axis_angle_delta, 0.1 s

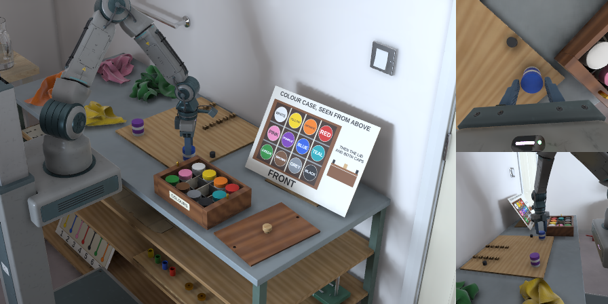R 472 -83 848, 0 0 -100, -69 -72 0, 51. Base. Camera -776 -1735 2108, 56 64 -53, 76 -65 0

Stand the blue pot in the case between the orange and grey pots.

position: 0.0 0.0 0.0; gripper: 3.4
base: 0.0 0.0 0.0
